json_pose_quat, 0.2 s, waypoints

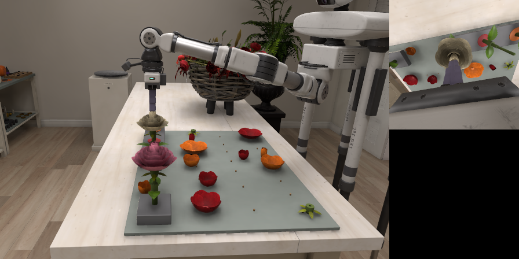R 897 37 1114, 0 0 -100, -16 -99 0, 0. Base. Camera 1053 999 1381, -29 -90 -33, -96 29 4
{"arm": {"position": [0.897, 0.037, 1.114], "rotation": [0.001, -0.997, 0.082, -0.001], "gripper": 0.000}, "base": [0.000, 0.000, 0.000]}

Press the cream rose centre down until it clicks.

{"arm": {"position": [0.897, 0.037, 1.108]}}
